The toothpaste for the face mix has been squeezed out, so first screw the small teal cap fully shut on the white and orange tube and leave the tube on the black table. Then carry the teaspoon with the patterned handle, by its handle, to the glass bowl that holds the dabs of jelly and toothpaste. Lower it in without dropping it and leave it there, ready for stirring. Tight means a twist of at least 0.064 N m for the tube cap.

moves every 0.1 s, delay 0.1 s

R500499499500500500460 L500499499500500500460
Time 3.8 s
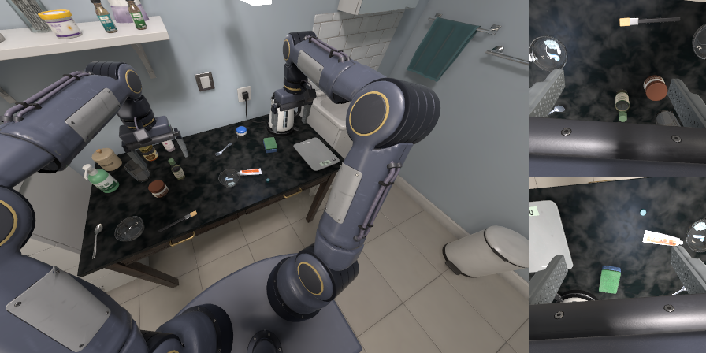C552 R518596385500600500409500458110e543537310 L420598346500600500410500457110e419539267

R501502501500504501460 L505503501500502500460
R501506505500509502460 L514508505500504500460
R502511510499516503460 L525515510500507500500
R503516515498523504460 L534521515501510500460
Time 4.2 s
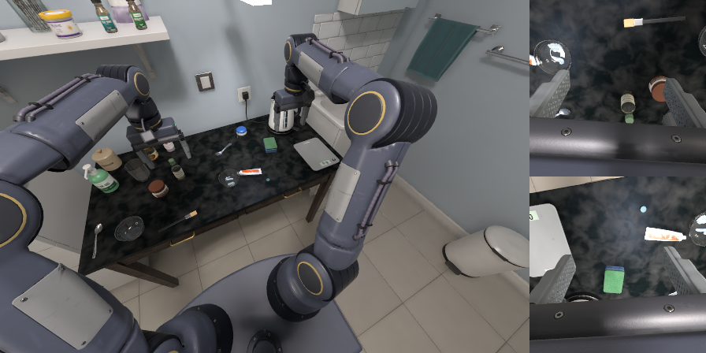C552 R519597387498600500406498466086e542537311 L424601348500600500408500461091e420539269

R505519518498528505468 L540526517501512500460
R505519518497528505500 L540525518501512500464
R504519518497528505500 L541525518501512499500
R503520518496528504500 L541525518501512499500
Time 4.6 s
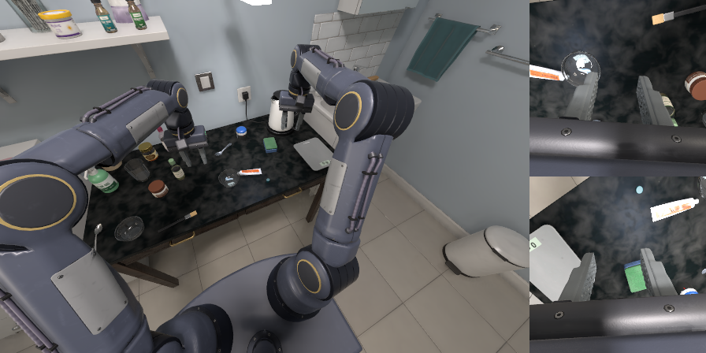C552 R521606395490600497401491506047e540541318 L441612355500600500403500477035e425543277

R503519518495528504500 L541526517501512500500
R504519518495528504500 L540525517501511500500
R504519518495528504500 L542526518501512500500
R504519518494528504500 L541526518501512500500
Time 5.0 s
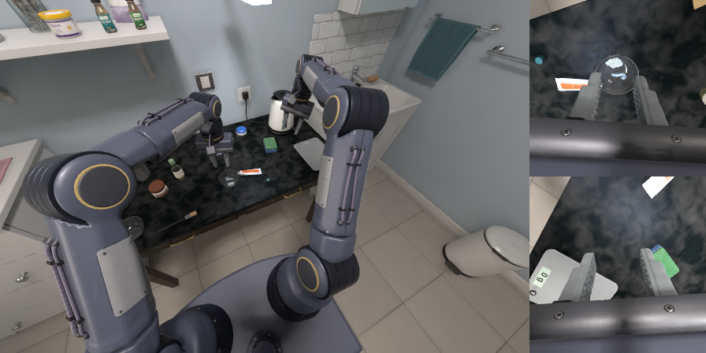C552 R522613402484599496410487542047e538546327 L456622362500600501400500492034e433549287

R504519518494528504500 L541526518501512500500
R504519518493527504500 L540525518501512499500
R503518517493527504500 L540525517501512499500
R503519517492527504500 L539527517501512500500
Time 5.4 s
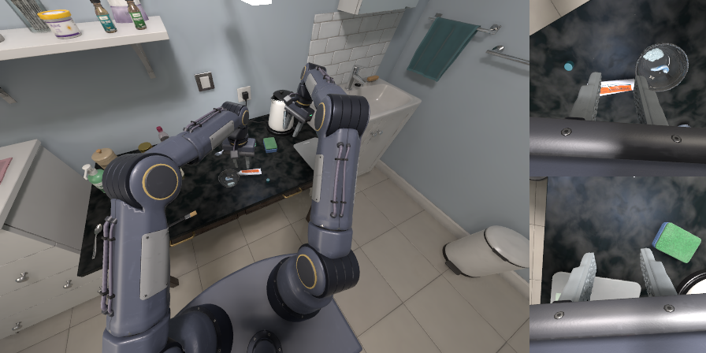C552 R524622410476597494435488575047e537555335 L474633370501600502401500510034e444560298

R503517516492525503500 L539528516501512500500
R503514514493521503500 L537530516502511500500
R502510510494516502500 L531530514502509500500
R502508507496512501500 L524528510501507500500
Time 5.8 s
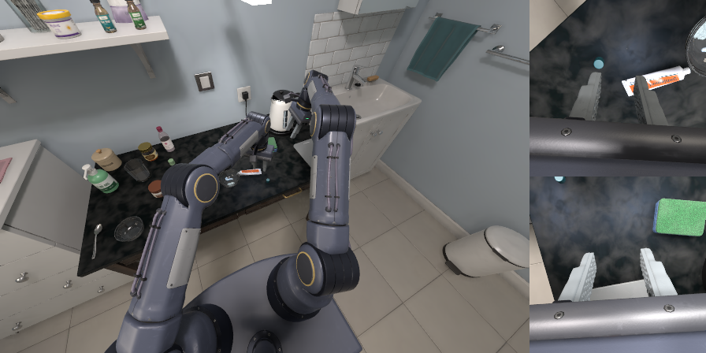C552 R526630418468595493470497595047e537565344 L492647379501600503404500529034e457576306

R500505504498508501500 L518524507501505499500
L513519505501504499500
R499498498500500500500 L507510502
L502504499500501500500
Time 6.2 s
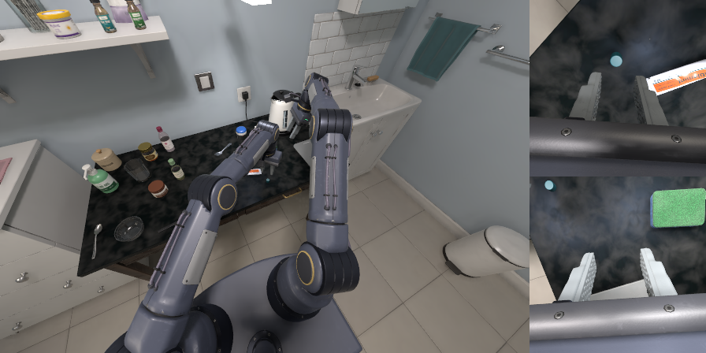C552 R528634420467594492478500598047e540570346 L502658382502600503406500535034e468591308

hold
hold
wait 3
R499498497 L499498497
hold
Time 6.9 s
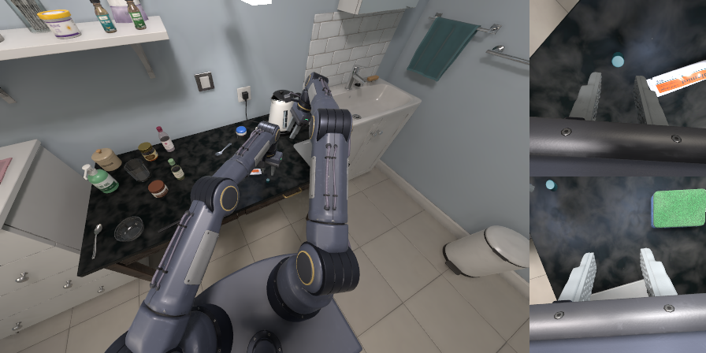C552 R526632420467594492479500598047e538569346 L500657382502600503407500537034e466592309

hold
hold
L499505498
L499512498
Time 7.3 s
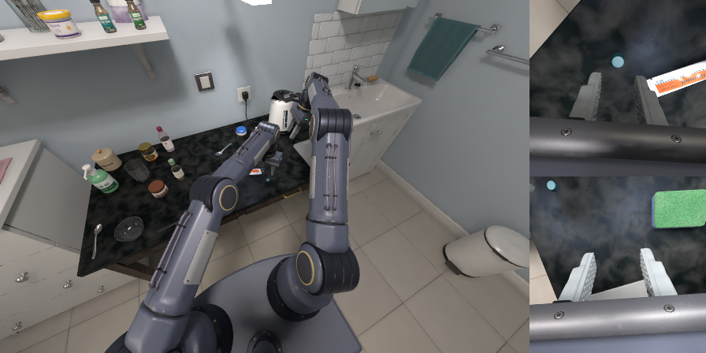C552 R526632420467594492479500598047e538568346 L500657382501600503407500536034e465591309

L499521499
L500526499
L500525499
L499521498
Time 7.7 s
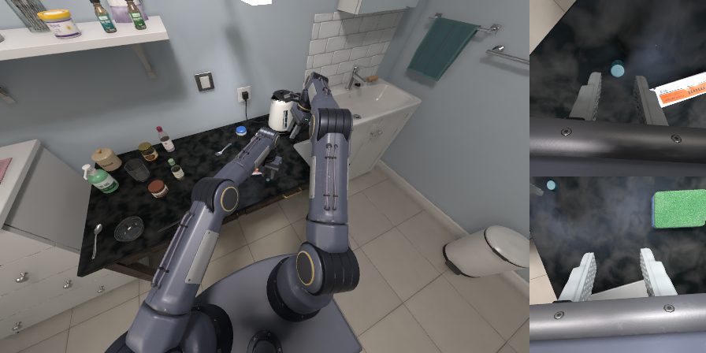C552 R526632420467594492479500598047e538568346 L500666382501600503407500537034e465594310

L499516499
L499511499
L500505499
hold
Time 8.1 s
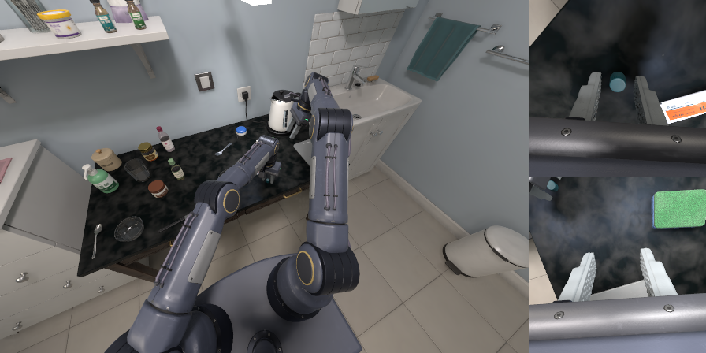C552 R526632420467594492479500598047e538568346 L500673382501600503407500537034e466598311

hold
hold
L499499498500500500476
hold
hold
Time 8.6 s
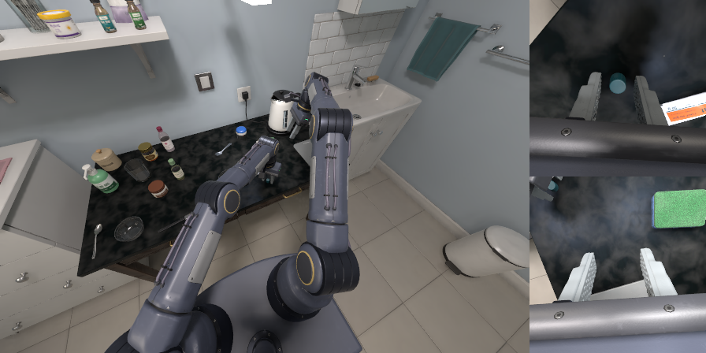C552 R526632420467594492479500598047e538568346 L500674382501600503407500537034e466599311

hold
hold
hold
L500493498500500500493
L500482498
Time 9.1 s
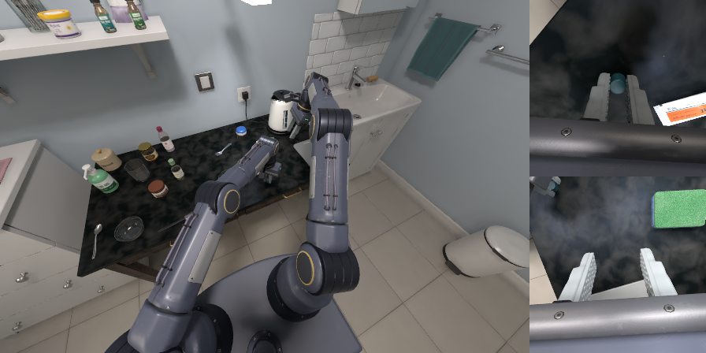C552 R526632420467594492479500598047e538568346 L500674382501600503407500536016e466599311

L498468498500497500500
L495458496500491499500
L492458494500484497500
L488468492500476495500
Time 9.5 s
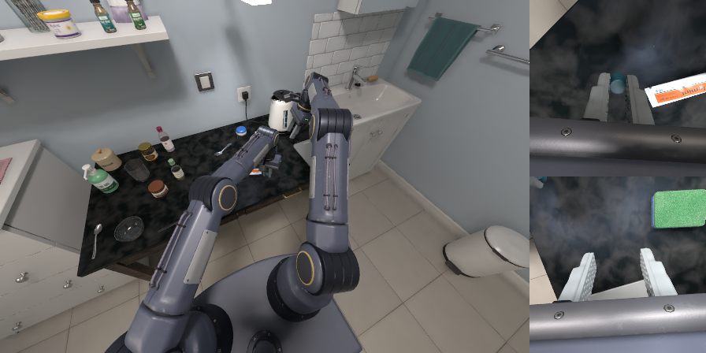C552 R527633419467594492478500597047e540570345 L501661381502600503404501527016e467593309

L486479491499471493500
L486486491498471493500
L487489491497471493500
L486489491497470494500
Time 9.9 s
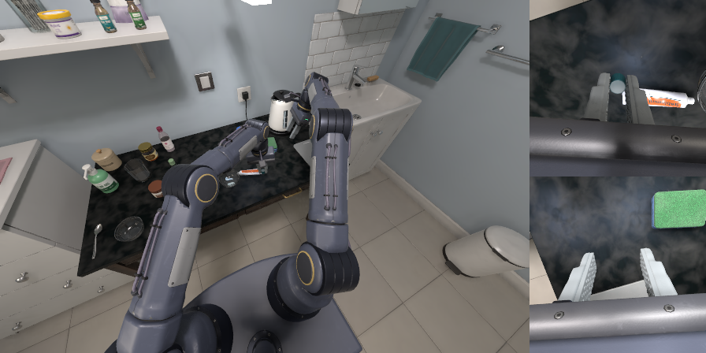C552 R526632420467594492479500598047e538568346 L494651379510599504401510487016e456577307

L486489491497471494500
L486489491496471493500
L486489491495471493500
L486490491495471493500
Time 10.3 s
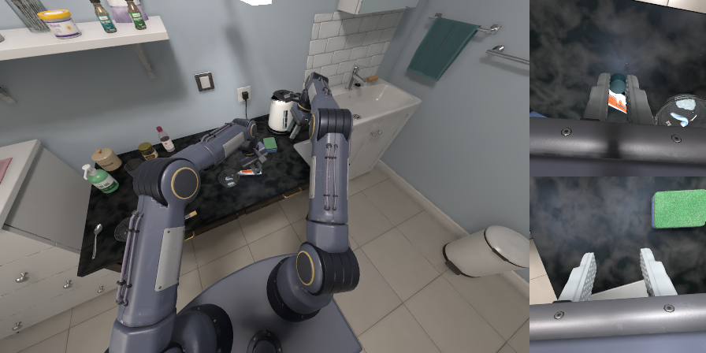C552 R526632420467594492479500598047e538568346 L488648376517598505415517451016e449568303

R495501496 L487490491494471493500
R485504492 L486489491493471493500
R472509486 L486489492493472493500
R461514480 L486489491493472493500e485489492
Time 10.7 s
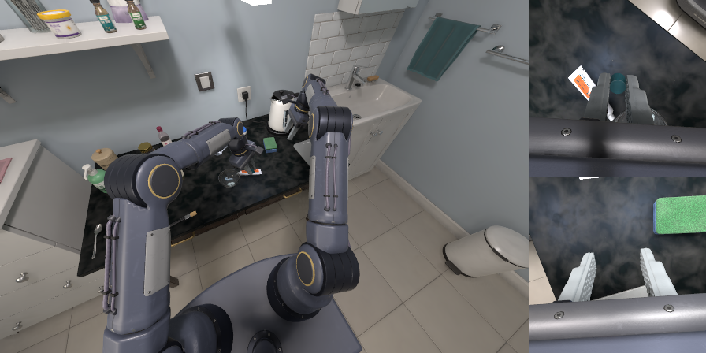C552 R521633418467594493479500598047e537567345 L482643372526596505450518415016e443562299

R455516477 L486489491492472493500e485490492
R453517477 L486489492491472493500
R452517477 L487489492491472493500
R454516477 L487489491491473493500
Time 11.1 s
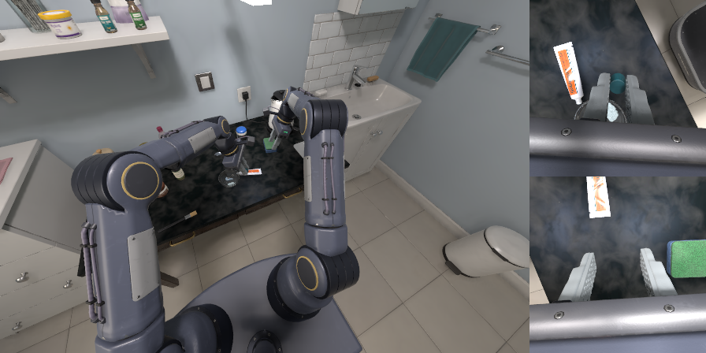C552 R509647410467594492478500598047e534566340 L481646369532594506486511402016e442563295

R452518476 L486489491490472493500
R453519477 L486490492489473493500
R457520479 L487490492489473493500
R466519483 L487489491489474492500
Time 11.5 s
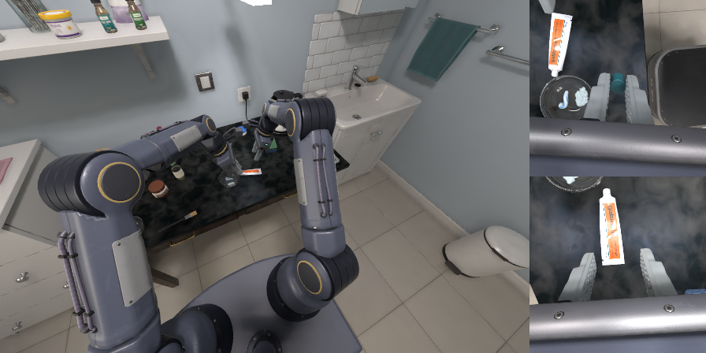C552 R487656400467594492478500598047e526564337 L475641366540591507532493406016e438559290

R474517487 L487489491488474492500
R480515490 L486489491487474492500
R488509494 L487489492487476493500
L489491493489480494500
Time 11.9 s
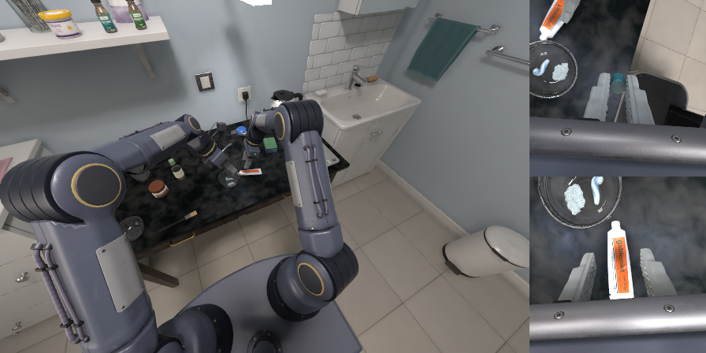C552 R477663395467594492478500598047e520565337 L470637363547588508560475424016e435556286

L491493495491484496500
R501499499 L494495495493488497500
L497496496496493498500
L498498498498497499500
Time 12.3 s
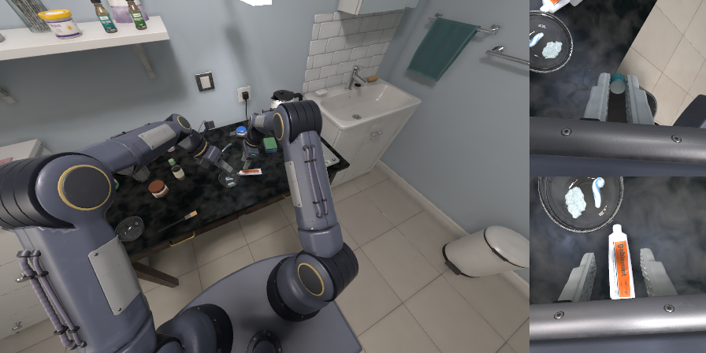C552 R476664394467594492478500598047e519566337 L466634361552585508575460447016e433554283

L499499499
hold
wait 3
L501500499
hold
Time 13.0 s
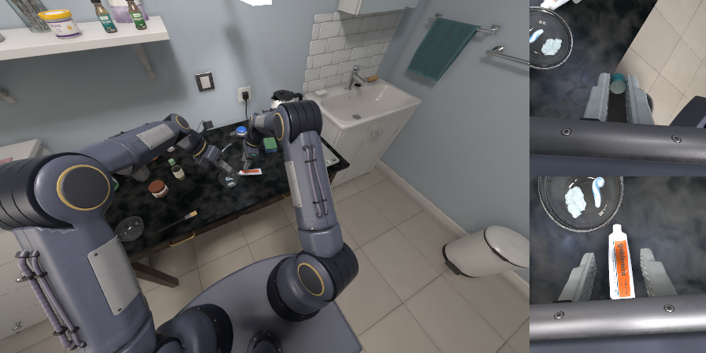C552 R476664395467594492478500598047e519566337 L466634361552585508575459448016e433554283

hold
hold
R500505499
R500513499
R500521499500501500500
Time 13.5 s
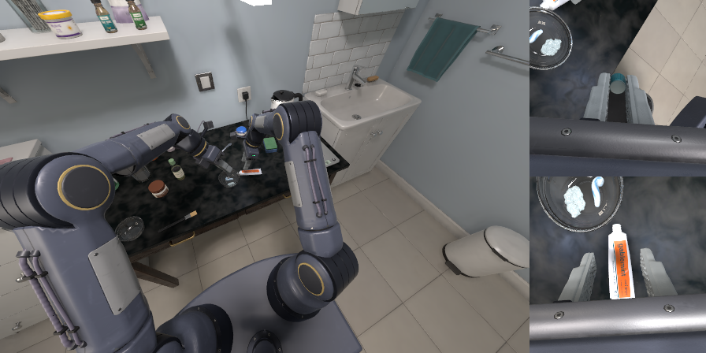C552 R476665395467594492478500598047e519566338 L466634361552585508575459448016e433554283

R499525499
R500525499
R500521499501500501500
R500515498
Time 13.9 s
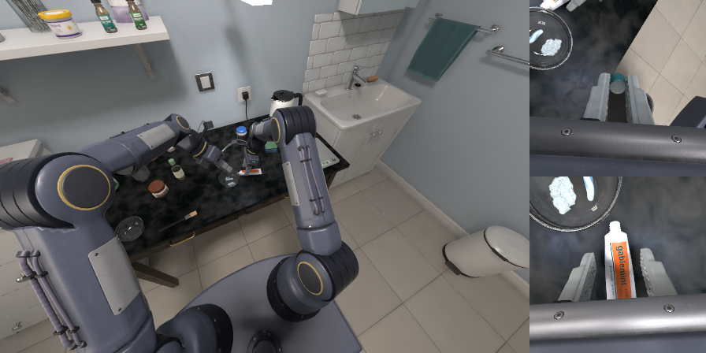C552 R476676395467594493479500598047e518571341 L466634361552585508575459448016e433554283

R500511498
R500506499
hold
hold
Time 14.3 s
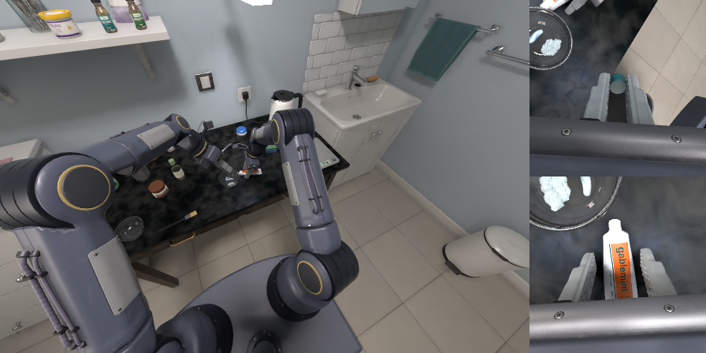C552 R476680394466594493479499598047e518573343 L466634361552585508575459448016e433554283

hold
R500499499500500500462 L500499499
hold
hold
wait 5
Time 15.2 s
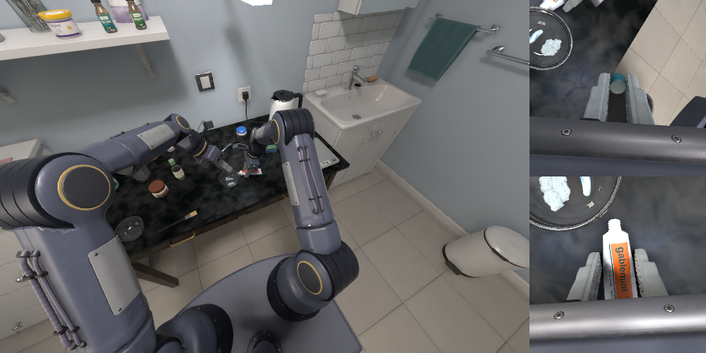C552 R476680394466594493479500598035e518574343 L466634361552585508575459448016e433554283

hold
R500499499500500500497
hold
R500499499500500500506
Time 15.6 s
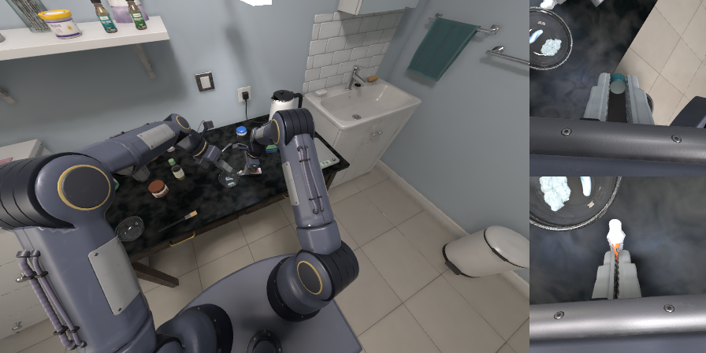C552 R476680394466594493479500598002e518574343 L466634361552585508575459448016e433554283

hold
hold
hold
hold
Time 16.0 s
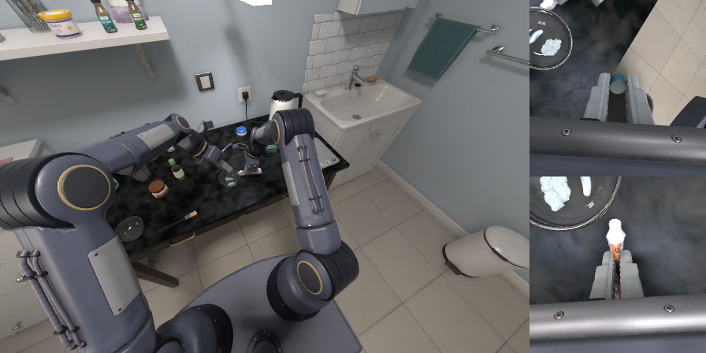C552 R476680394466594493479500598005e518574343 L466634361552585508575459448016e433554283

R501494499
R503485500
R505473499500500502500
R506463496499500507500
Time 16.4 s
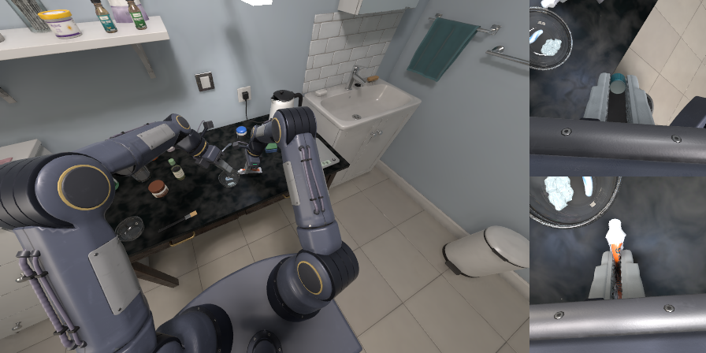C552 R477676395466594493479500598007e518572342 L466634361552585508575459448016e433554283

R505462491497500513500 L500499499501499500500
R502470487496500518500
R499478484495500521500 L500499499500500500500
R497482483495500522500
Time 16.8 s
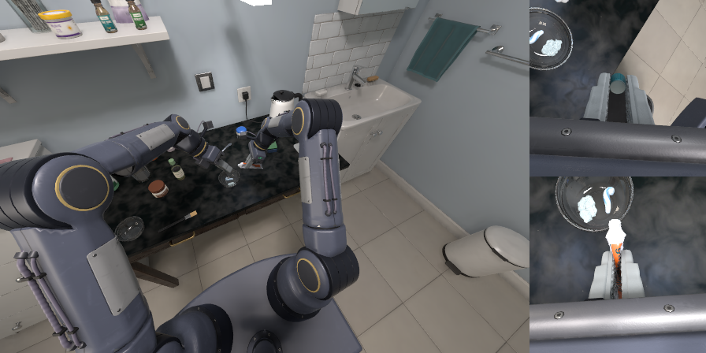C552 R478662391447584489479499598007e530565339 L466634361552585509576459449016e433554283

R496483483495500523500
R496484483495500522500
R497485484495500522500 L500499503
R498485485496500521500 L500499512
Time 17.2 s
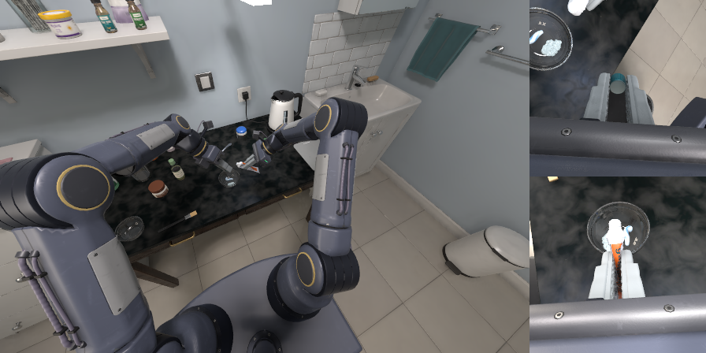C552 R477655384423562484479500598007e544566340 L466634361552585509575459448016e433554283

R498487486496500519500 L501499521
R498489488496499516500 L502499526501499500500
R499491491497499512500 L501498525
R499493493498500508500 L501498520
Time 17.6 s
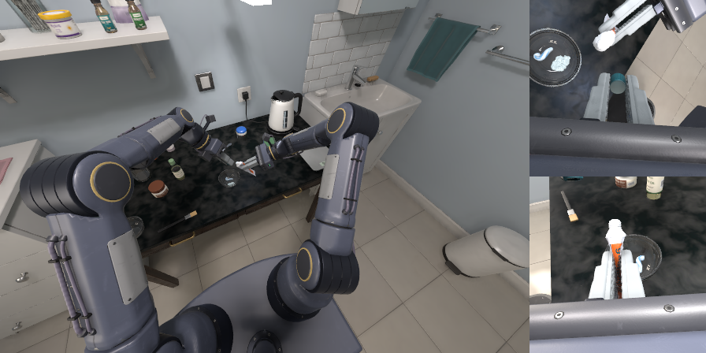C552 R476650379410538480479500598007e553570342 L467634371552585509576460449016e434559289

R499495495499500505500 L500498512
L500499504
L500499500
hold
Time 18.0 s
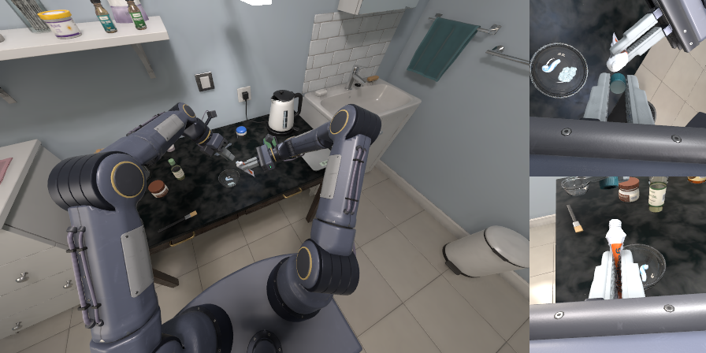C552 R476649378408532480479500598007e555572342 L467633375552585510576460449016e436563293

hold
hold
L500500499499499500500
L502504500495493498500
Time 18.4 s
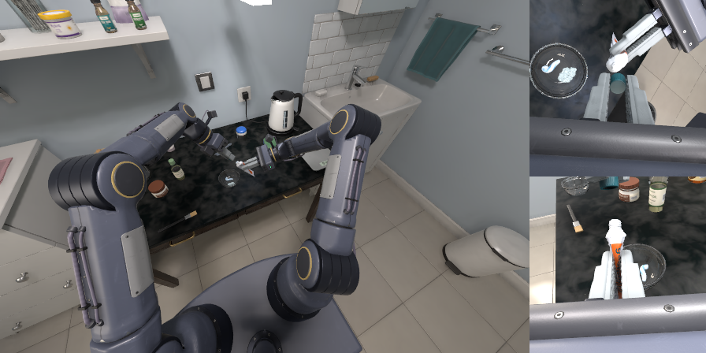C552 R476649378408533480479500598007e555572342 L467633375552585510576460449016e436563294

L504508501490485496500
L505510501487481495500
L506508501487480496500
L505508500490484498500
